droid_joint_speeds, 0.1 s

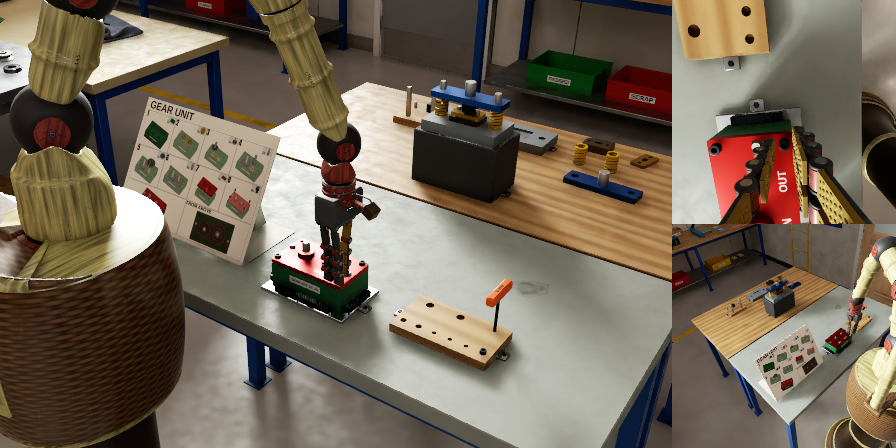R joints 32 20 45 95 0 21 -124, 445 -257 104, 0 0 -100, -100 -3 0, 19. Torso joints 415. Base. Camera -575 -1124 981, 66 56 -50, 65 -76 0

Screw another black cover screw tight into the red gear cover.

[0.01, 0.06, 0.01, -0.04, 0.06, -0.03, -1.90, 1.00, 0.000, 0.000, 0.000, 0.00]
